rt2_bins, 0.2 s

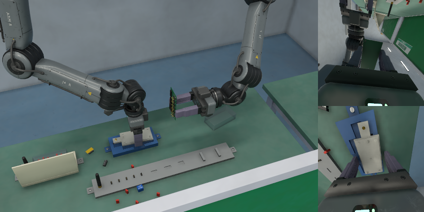R 208 5 32, -1 0 -100, -100 7 1, 76. L 279 130 200, 0 -100 0, 100 0 0, 49. Base. Camera 999 -158 969, -68 22 -70, 31 95 -1

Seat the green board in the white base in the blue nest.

0 128 128 128 128 128 128 103 128 128 128 128 128 128 132 128 128 128
